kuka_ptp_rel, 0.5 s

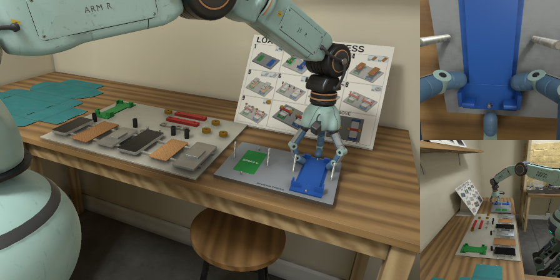R joints 37 67 48 -1 60 -97, 509 -431 20, -6 -6 -100, 48 87 -8, 56, tips 0 -38 141, 30 18 139, -30 18 137. Torso joints 289. Base. Camera -289 -496 424, 83 37 -42, 42 -91 3

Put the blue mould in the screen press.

PTP_REL {A1 0.23, A2 -5.03, A3 2.37, A4 0.22, A5 2.58, A6 -1.90}
GRIP(65.0)
SET_index({index_x -0.2, index_y 0.1, index_z -1.3})
SET_middle({middle_x -1.9, middle_y 0.9, middle_z 1.7})
